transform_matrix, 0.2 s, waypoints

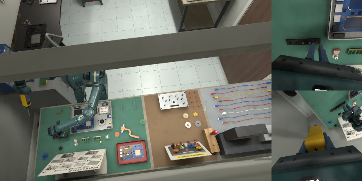R 336 -289 350, 58 -8 -81, 14 99 0, 42. L 524 -49 49, 0 1 -100, 0 100 1, 14. Base. Camera 659 643 1529, -39 -9 -92, -14 99 -3
right matrix: -0.804 0.142 0.577 0.336 0.116 0.990 -0.080 -0.289 -0.583 0.002 -0.813 0.350; gripper: 0.042
left matrix: -1.000 0.000 0.004 0.524 0.000 1.000 0.009 -0.049 -0.004 0.009 -1.000 0.049; gripper: 0.014
base: 0.000 0.000 0.000

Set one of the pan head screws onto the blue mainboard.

right matrix: -0.803 0.142 0.579 0.336 0.116 0.990 -0.081 -0.289 -0.584 0.002 -0.812 0.351; gripper: 0.032
left matrix: -1.000 0.000 0.004 0.522 0.000 1.000 0.008 -0.049 -0.004 0.008 -1.000 0.042
